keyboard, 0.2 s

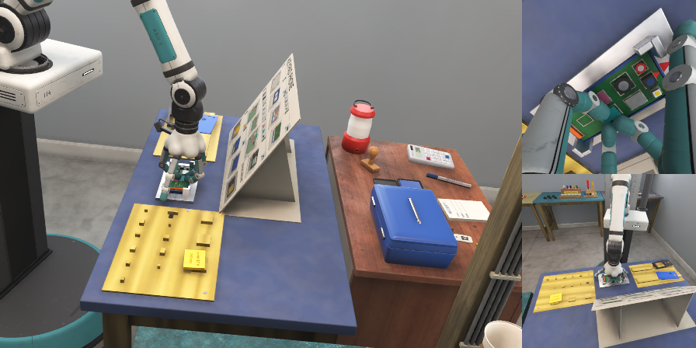R -117 772 1235, -1 100 0, 100 1 -3, 10, tips 0 -13 132, 102 -33 138, 7 10 132, -8 11 132, -103 -33 137. Base. Camera 786, 6 51 86, 99 -12 0

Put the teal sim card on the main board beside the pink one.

> z2 thumb 0 -2 1 index 0 0 1 middle 0 2 0 ring 0 1 1
